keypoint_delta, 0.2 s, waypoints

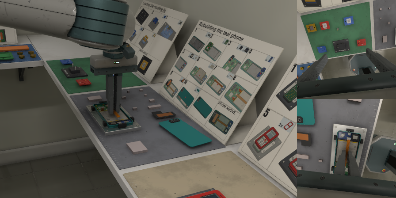R -86 453 1023, 0 100 0, -91 0 -42, 8. L -250 241 1429, 0 100 0, 39 0 -92, 128. Base. Camera 1314, 2 38 93, 100 -4 0

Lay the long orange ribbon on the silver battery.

R499507500497500499506500502 L500500500 B500500500
